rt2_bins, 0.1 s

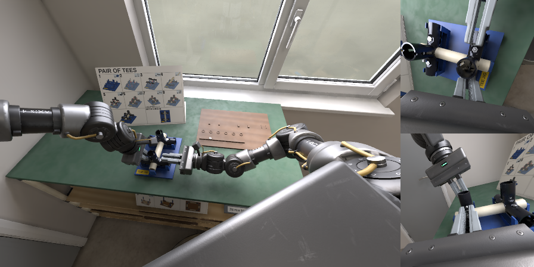R 489 -44 83, 53 85 0, 85 -53 0, 9. L 528 26 84, 17 -21 -96, -82 51 -26, 8. Base. Camera 120 -33 656, 57 -27 -77, -43 -90 0

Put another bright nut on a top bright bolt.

0 128 128 128 128 128 128 241 128 128 128 128 128 128 254 128 128 128
